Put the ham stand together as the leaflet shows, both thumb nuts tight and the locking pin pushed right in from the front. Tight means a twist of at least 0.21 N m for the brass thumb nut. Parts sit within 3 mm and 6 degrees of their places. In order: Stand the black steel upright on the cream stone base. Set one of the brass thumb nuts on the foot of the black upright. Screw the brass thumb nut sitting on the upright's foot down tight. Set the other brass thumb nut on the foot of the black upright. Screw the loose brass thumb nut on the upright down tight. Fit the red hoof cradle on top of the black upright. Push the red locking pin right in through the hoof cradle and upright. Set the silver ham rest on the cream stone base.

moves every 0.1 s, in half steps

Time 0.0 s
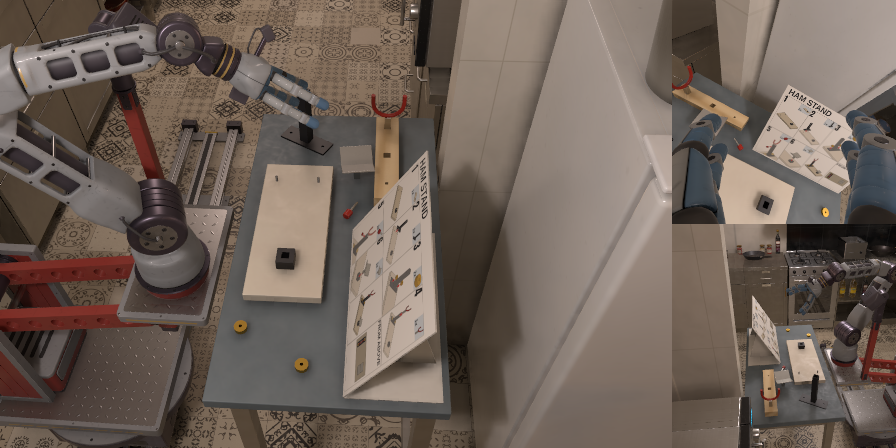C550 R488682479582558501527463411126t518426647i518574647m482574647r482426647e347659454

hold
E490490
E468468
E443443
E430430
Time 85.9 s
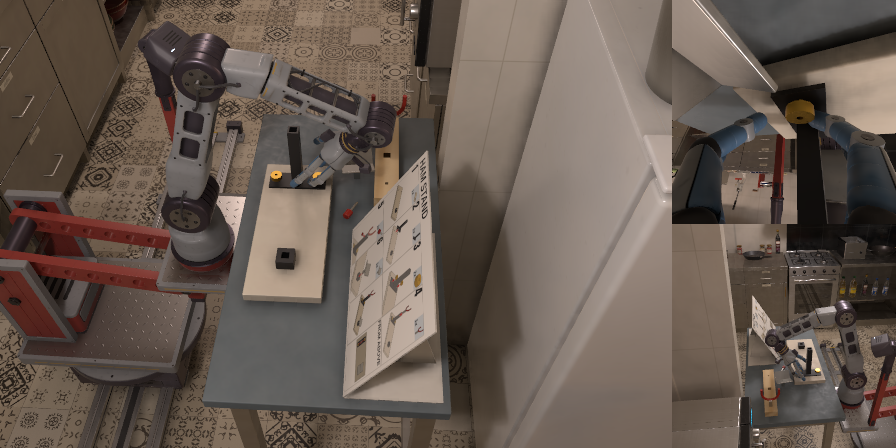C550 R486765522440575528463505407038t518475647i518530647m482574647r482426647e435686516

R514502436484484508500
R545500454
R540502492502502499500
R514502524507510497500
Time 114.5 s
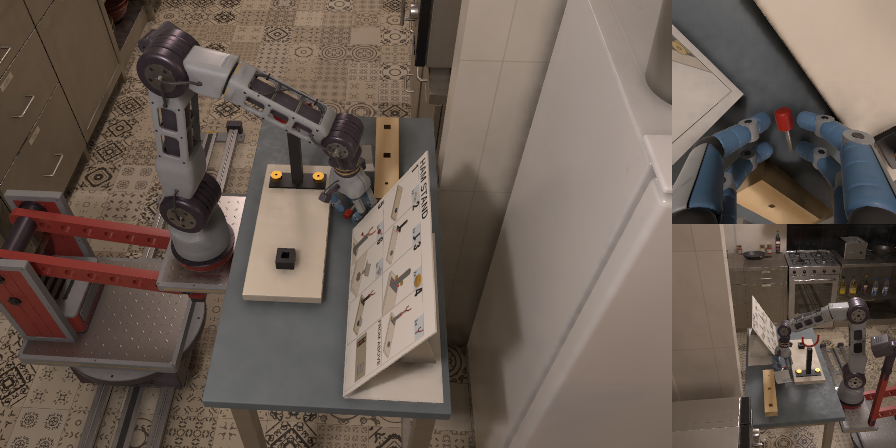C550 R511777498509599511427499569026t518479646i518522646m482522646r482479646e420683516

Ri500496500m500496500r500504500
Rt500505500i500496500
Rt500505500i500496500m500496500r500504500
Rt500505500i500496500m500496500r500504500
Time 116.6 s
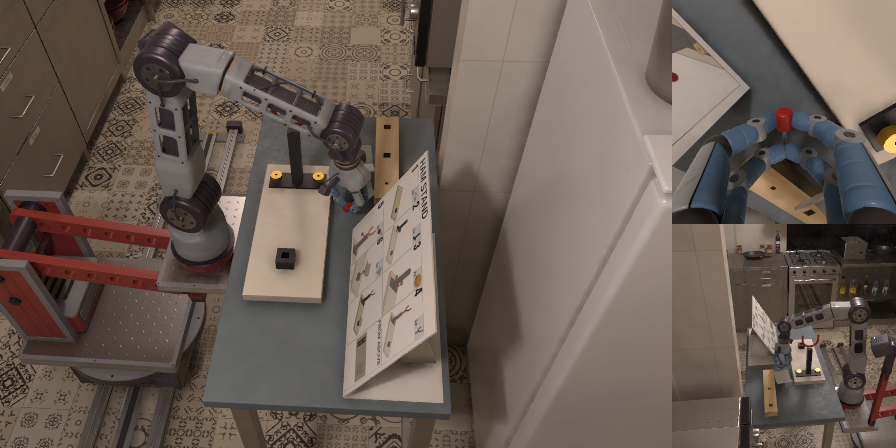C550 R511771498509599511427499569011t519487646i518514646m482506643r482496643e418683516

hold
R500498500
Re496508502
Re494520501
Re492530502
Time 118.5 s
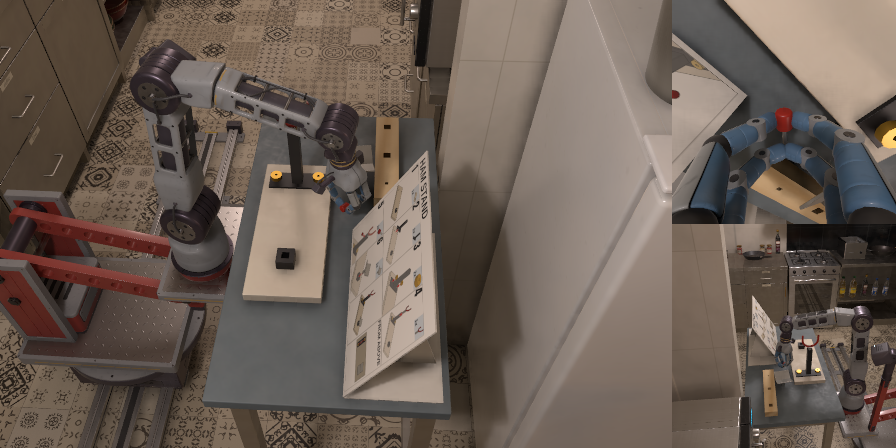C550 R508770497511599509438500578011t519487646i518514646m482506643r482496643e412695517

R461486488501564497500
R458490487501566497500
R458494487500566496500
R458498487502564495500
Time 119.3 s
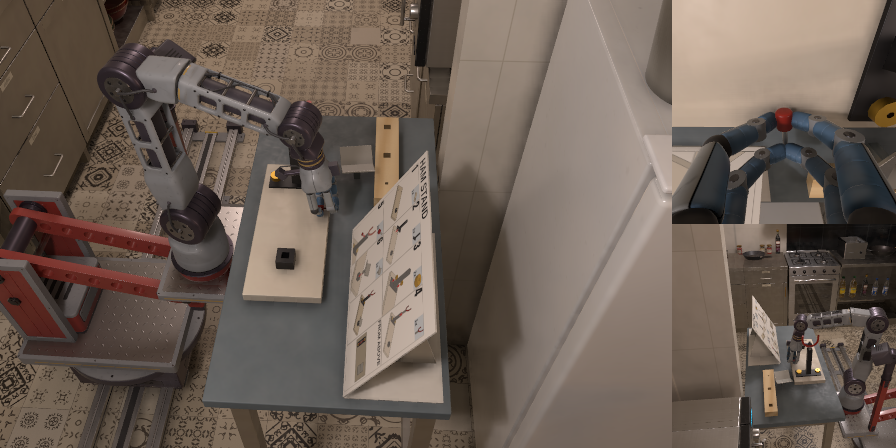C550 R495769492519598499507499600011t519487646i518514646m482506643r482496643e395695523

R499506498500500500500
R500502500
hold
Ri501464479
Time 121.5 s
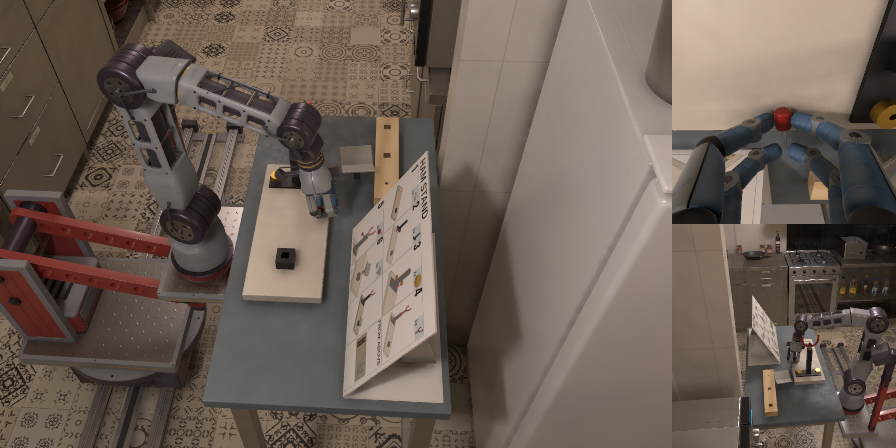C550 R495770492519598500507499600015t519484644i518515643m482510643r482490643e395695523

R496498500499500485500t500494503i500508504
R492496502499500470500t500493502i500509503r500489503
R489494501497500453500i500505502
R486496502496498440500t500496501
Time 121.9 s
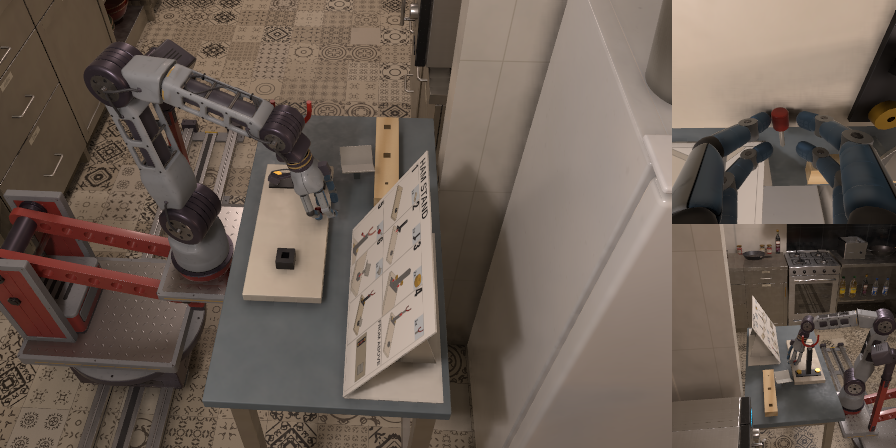C550 R494769492538593499507499600027t519478646i518521647m482521647r482479647e384697528

R486498502496498436500i500502501
R487500502496498444500
R489502501497500457500t500501500
R493502499498500472500
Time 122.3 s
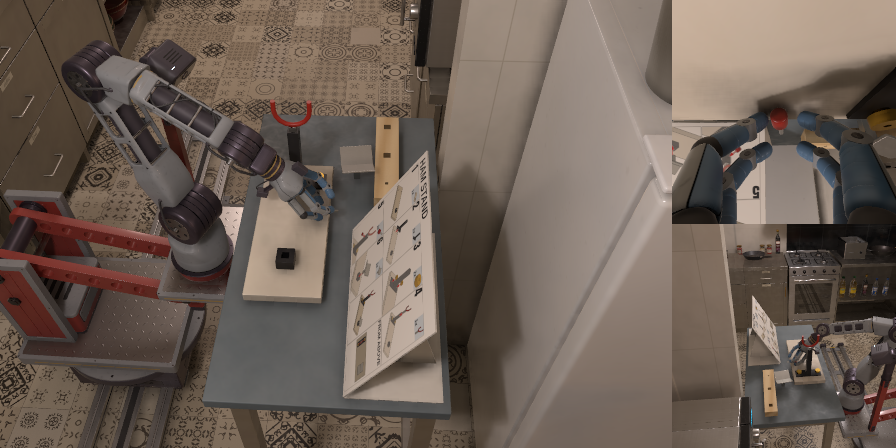C550 R493768493569572497505499600029t519477647i518522647m482522647r482479646e369703540

Ri500501500
Rt500501500
hold
hold
R498502496i500499500
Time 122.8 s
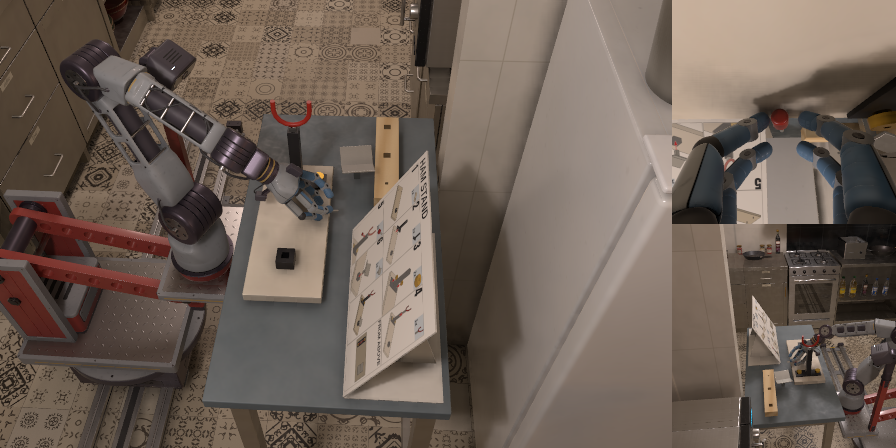C550 R492767492573568496506499600029t518478647i518523647m482522647r482479646e367704542

R498502492500498500500
hold
R501502497498498501500i500498499
Ri500497499
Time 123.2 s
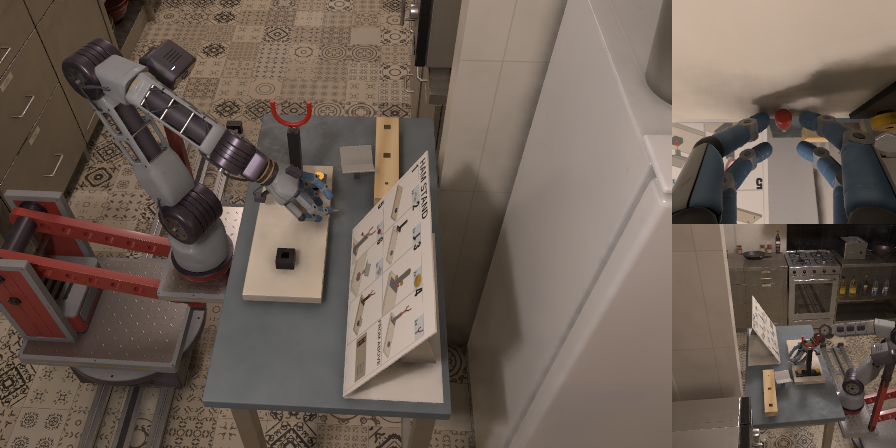C550 R492767492573568497505499600030t518478647i518524647m482522647r482479646e368704543

Ri500496499
hold
Rt500504500i500496500m500496500r500503500
Rt500506500i500495500m500495500r500505500
Rm500495500
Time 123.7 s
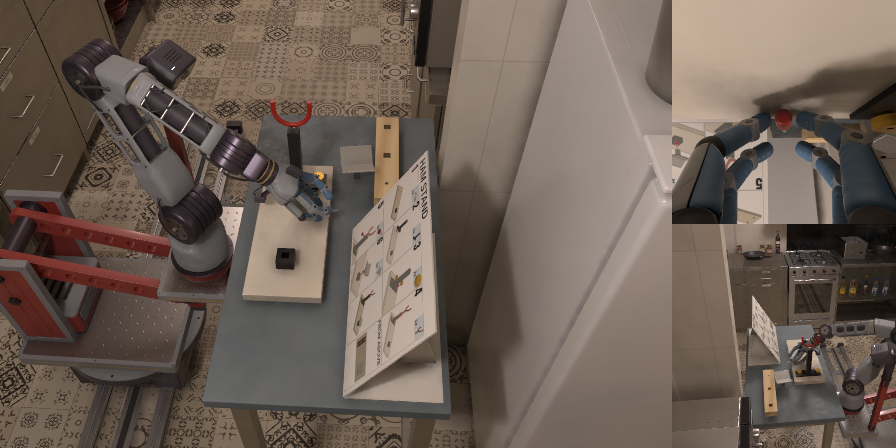C550 R492768491573568497505500600023t518481647i518521647m482519647r482481647e368704542

Rt500506500i500495500m500495500r500505500
Rt500506500i500495500m500495500r500505500
Rt500506500i500495500m500495500r500505500
Rt500501500i500494500m500495500r500505500
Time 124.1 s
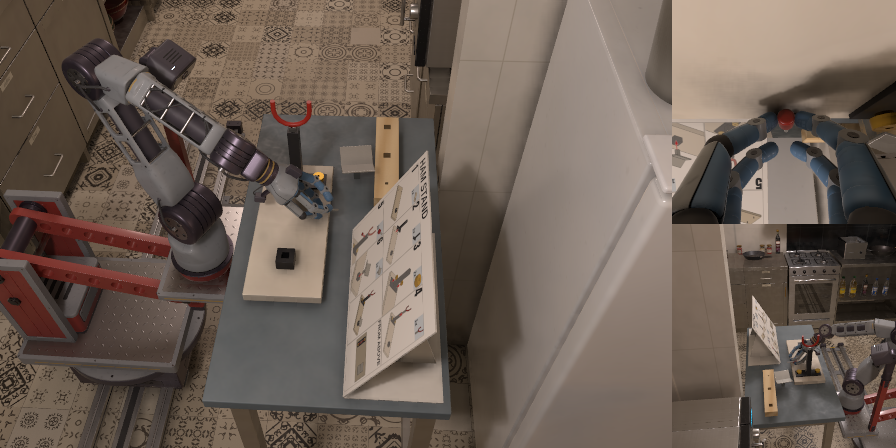C550 R492767492573568497504500600016t518487647i518519647m482514647r482486647e368704542

Rt500506497i500490497m500493497r500507497
Rt500516492i500476489m500480490r500519490
Rt500523488i500468483m500473484r500527484
R500500500t500520490i500470485m500480488r500520489
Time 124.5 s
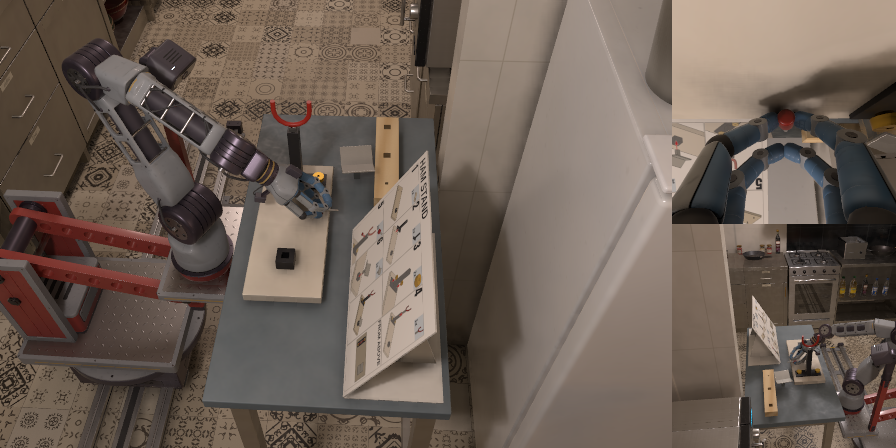C550 R492768492573568497504500600012t518489646i518517647m482505643r482494643e368704542

R499494498m500481489
R499484498i500471486
R500474500t500514494i500479491m500489495r500511495
R501472502t500508497i500486495m500496498r500504499
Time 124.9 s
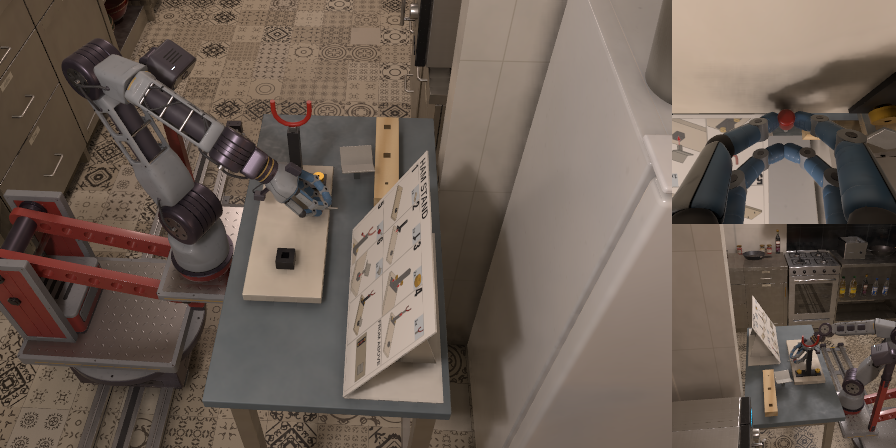C550 R492765491573568497504500600011t518489646i518517647m482505643r482494643e368705543

R500478500
R500486500i500487495
R500494500m500495498
hold
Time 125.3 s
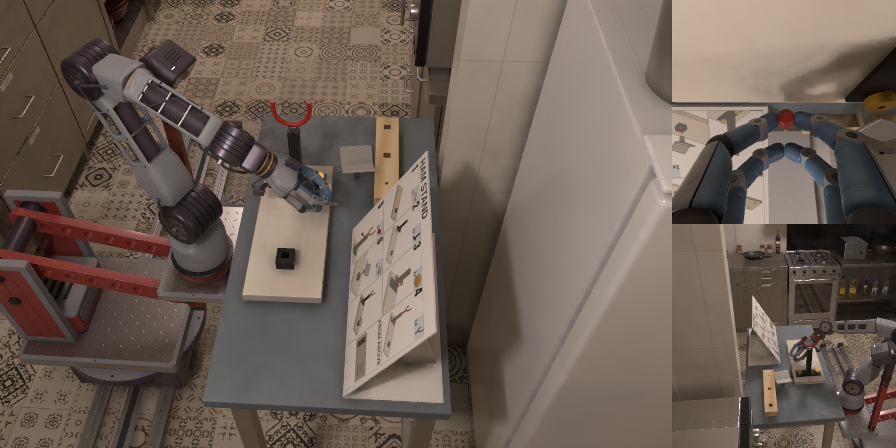C550 R492762491573568497504500600012t518488647i518517647m482506644r482494644e367705543

hold
R484490503498504501500r500504498
R464478508494508501500i500488495m500495498
R434458520490514503500
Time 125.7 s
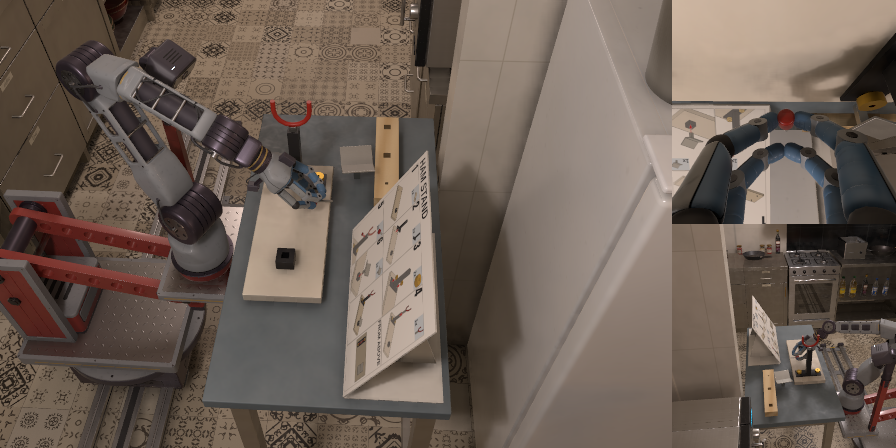C550 R488759492573568493508502600013t518488647i518517647m482506644r482494644e363707545

R413448531487518504500m500496498
R409444541488516503500i500486495m500494498r500505498
R418448546492510502500t500511495i500483493m500492496r500508496
R434456547496506502500t500514493i500479491m500488494r500511494
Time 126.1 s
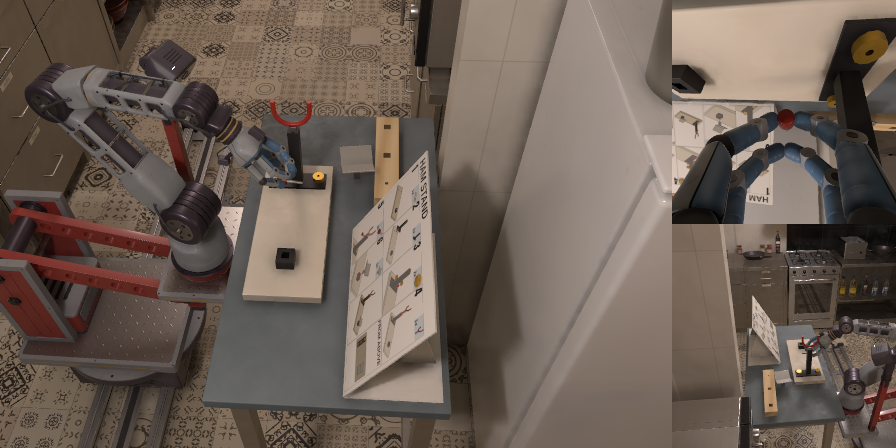C550 R470748500570569481517509598012t518489647i518517646m482506644r482494644e341720544

R453464540500502500500t500516493i500477490m500486493r500514493
R471470536504500498500t500517492i500474489m500483492r500516492
R477474535505498497500i500475489m500484492r500515492
R477474535505496497500t500511495i500482493m500492496r500508496
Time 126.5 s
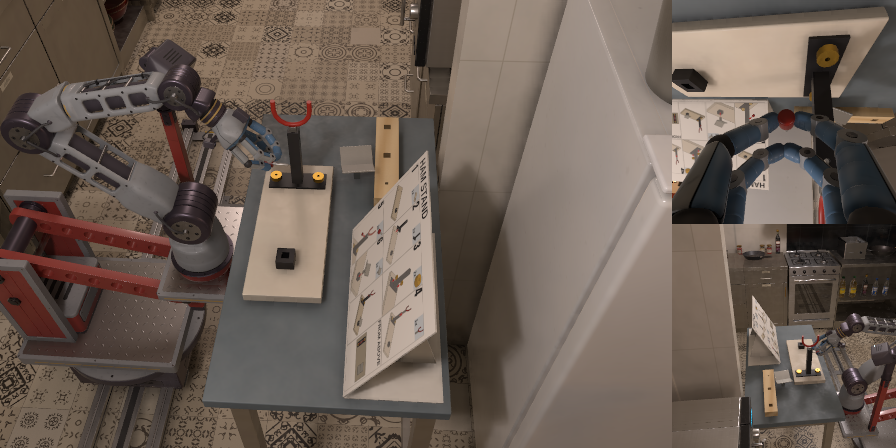C550 R464742508571568483517507598012t518489646i518517646m482505644r482494643e330727525

R477474535505496496500t500508497i500487495m500496498r500504499
R481474535506494495500
R488472535506492495500
R490472536506492495500
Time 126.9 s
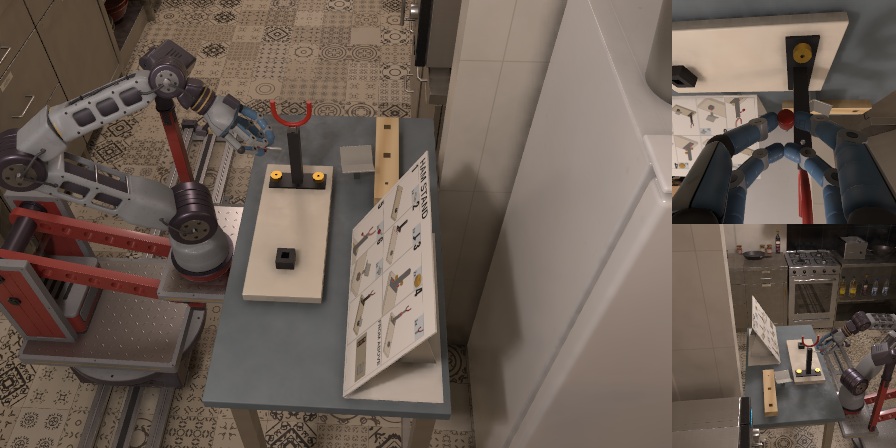C550 R461737515574566488513503599012t518488647i518517646m482506644r482493644e330730498

R494476534506490495500
R502482523506492495500i500488496m500496498r500504498
R508490512
hold
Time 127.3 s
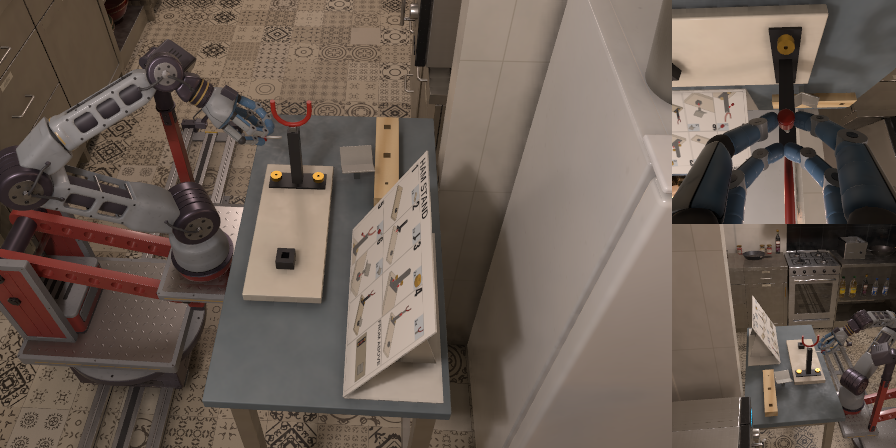C550 R461734519576564493509500600013t518488647i518517647m482506644r482494644e335730484

R504500503
hold
hold
Rm500504502r500496502
Rm500510502r500489502
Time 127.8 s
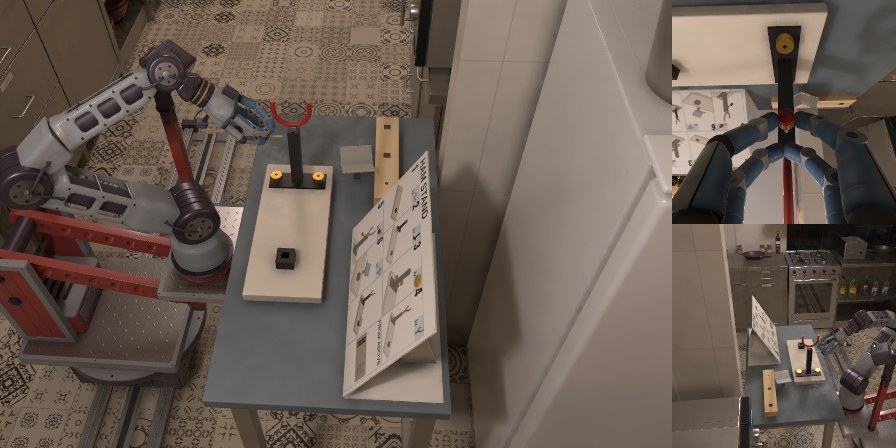C550 R461734519576564493509500600013t518488647i518517647m482507644r482493644e336729484

hold
Rm500510501r500490501
Rm500510501r500489501
Rm500510501r500489501
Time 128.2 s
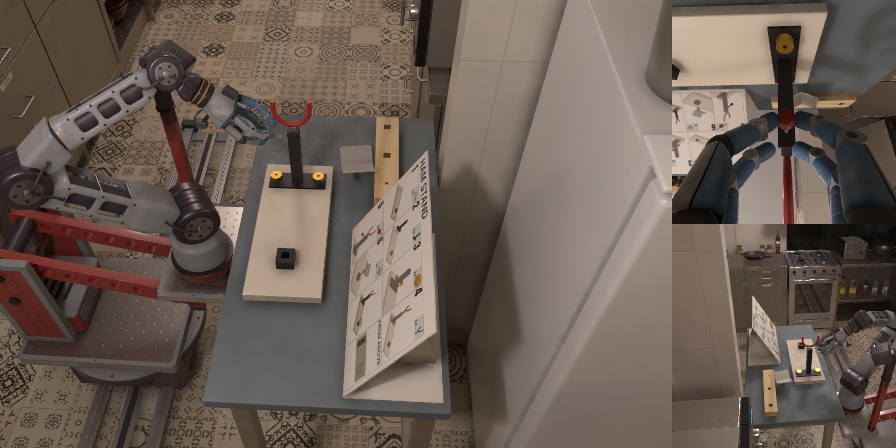C550 R461734519576564493509500600013t518488647i518517647m482517646r482482646e336729484

Rm500511501r500489501
Rm500511500r500490500
hold
hold
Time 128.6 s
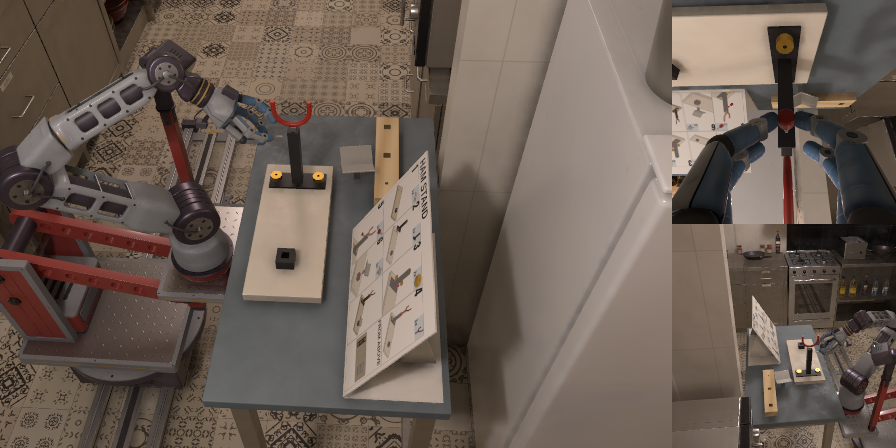C550 R461734519576564493509500600013t518488647i518517647m482530647r482469647e336729484

hold
hold
R504500500500500504500
R506500499502500508500
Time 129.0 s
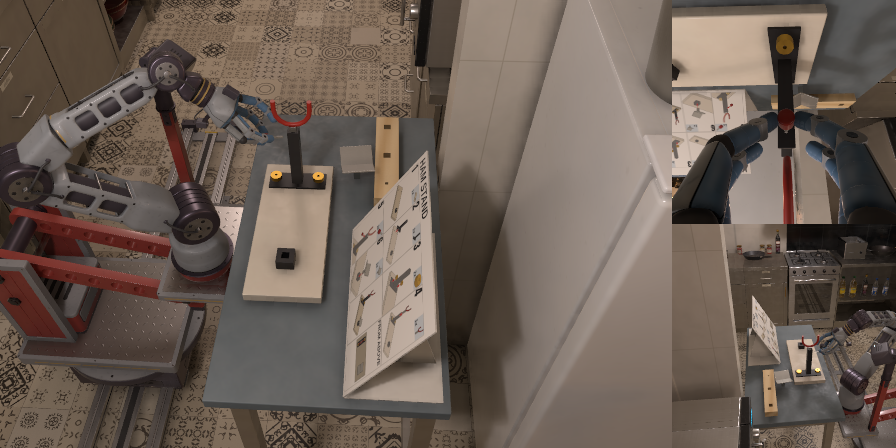C550 R462734519576565494509500600013t518488647i518517647m482532647r482467647e335729486

R511500499501502511500
R513500498501500511500
R513502500
R508500498
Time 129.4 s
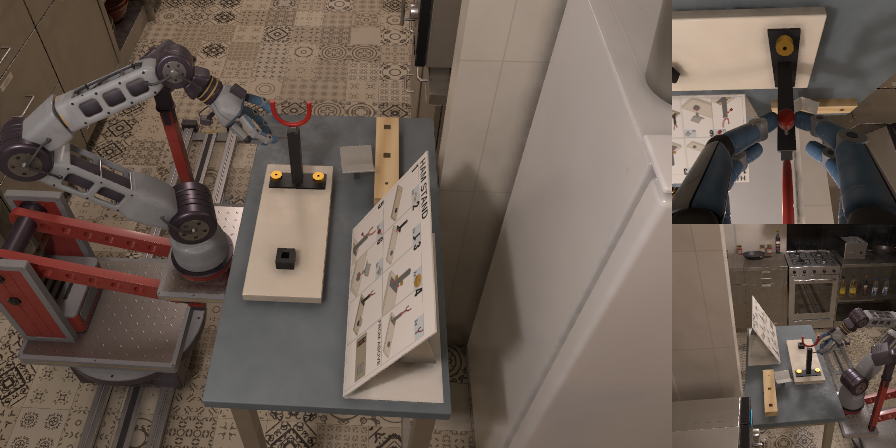C550 R464734519571570494509500600013t518488647i518517647m482532647r482467647e334725500

R504500500
hold
hold
hold
R500498500501502497500
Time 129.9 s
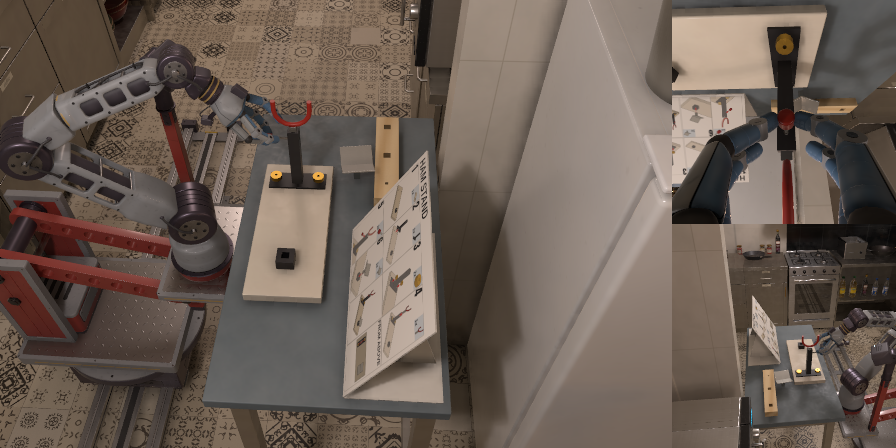C550 R464734519571570494509500600013t518488647i518517647m482532647r482467647e334724501

R500498500499502494500
hold
hold
hold
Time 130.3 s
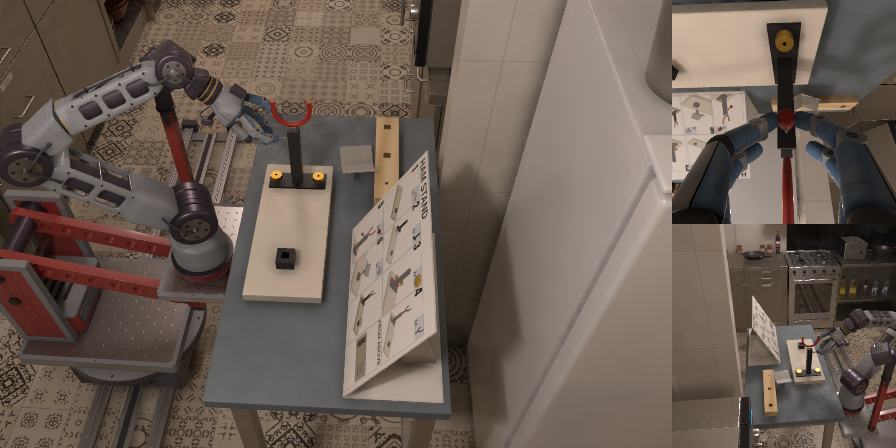C550 R464734519573568493510500600013t518488647i518517647m482532647r482467647e335725497

hold
R503500501
R504500500
R508500498
R508500498
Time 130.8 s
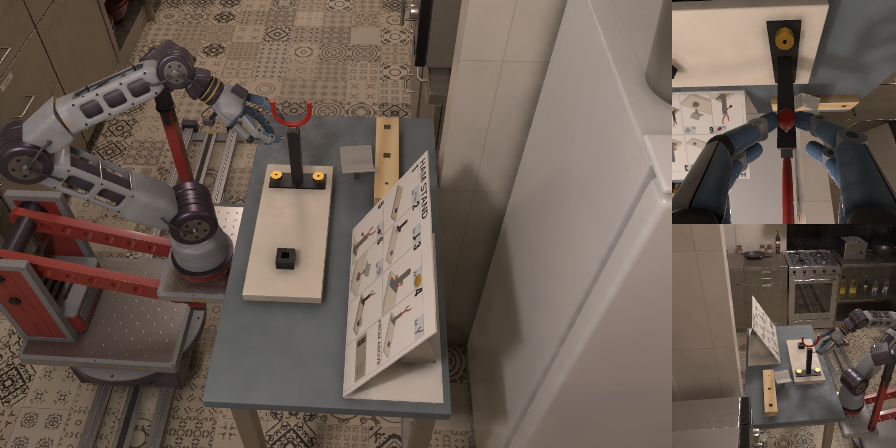C550 R466734519573568493510500600013t518488647i518517647m482532647r482467647e335725498

R509500500
hold
hold
hold
R504500498
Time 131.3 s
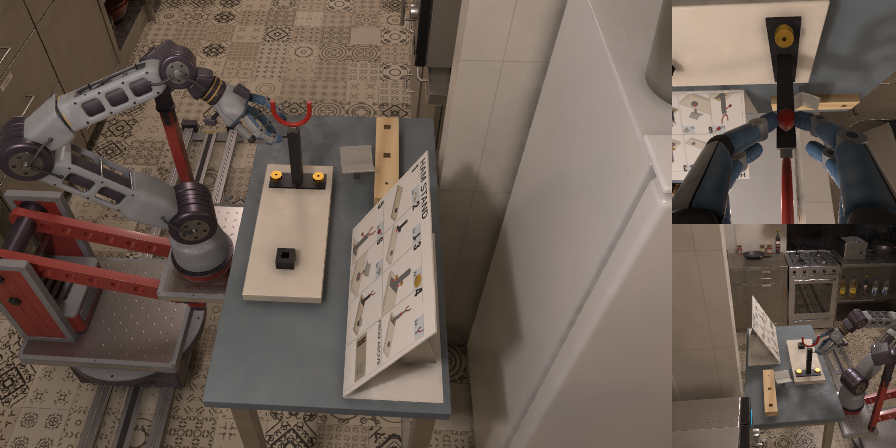C550 R466734519573568493510500600013t518488647i518517647m482532647r482467647e335724500

R508500498
R514500498
R517500499
R520500499
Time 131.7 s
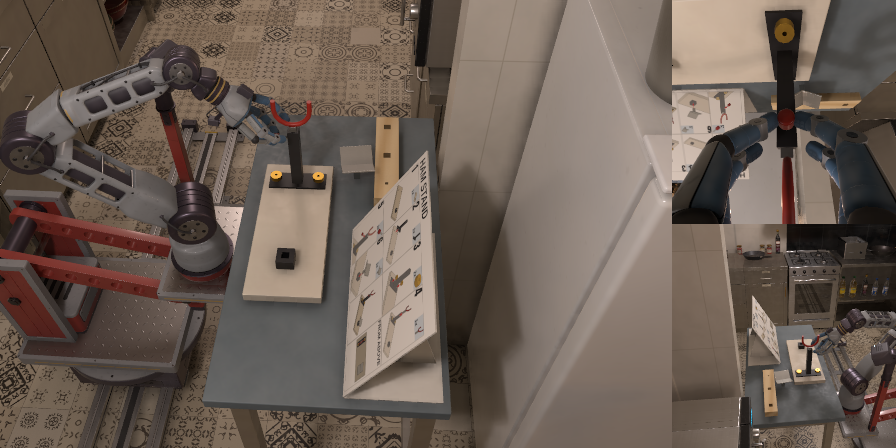C550 R469734518573568493510500600013t518488647i518517647m482532647r482467647e336722504

R520500499
R519500498
R517500499
R513500500
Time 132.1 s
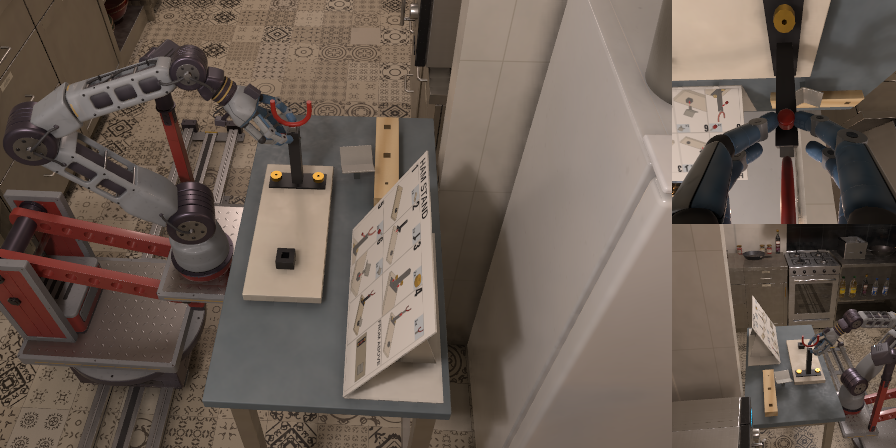C550 R473734518573568493510500600013t518488647i518517647m482532647r482467647e338720508

R509500500
R506500499
hold
hold
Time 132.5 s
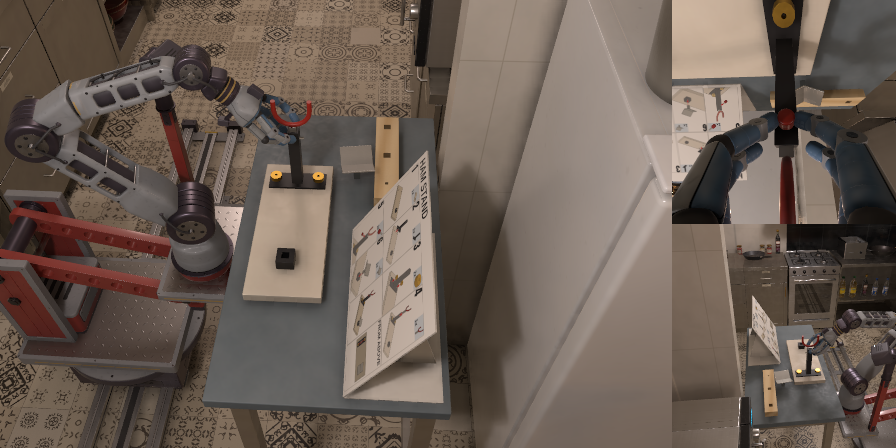C550 R474734518573568493510500600013t518488647i518517647m482532647r482467647e339719509

R503500501
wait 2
Rt500504498i500494498
Rt499500500i500499500
Rt500499500i500501500m500501500r500499500
hold
Rt500499500i500501500m500502500r500498500
Ri500501500m500502500r500498500
